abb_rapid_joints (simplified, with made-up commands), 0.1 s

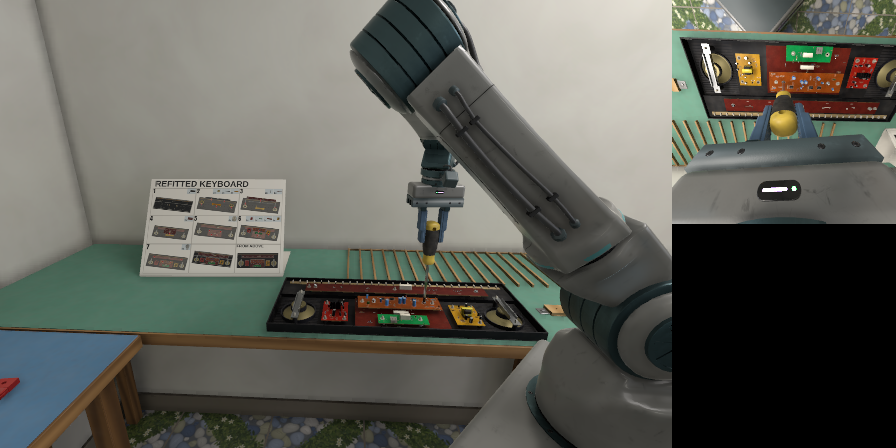R joints -43 45 -93 121 49 71 146, 419 -151 197, 0 1 -100, 61 79 1, 31. Torso joints 494. Base. Camera 45 465 445, 71 -63 -30, -66 -75 1
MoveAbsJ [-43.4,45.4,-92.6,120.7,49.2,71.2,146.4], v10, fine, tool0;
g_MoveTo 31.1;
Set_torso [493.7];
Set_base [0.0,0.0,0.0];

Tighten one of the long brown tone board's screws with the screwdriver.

MoveAbsJ [-43.7,43.9,-92.6,120.2,48.0,71.7,144.1], v60, fine, tool0;
g_MoveTo 22.4;
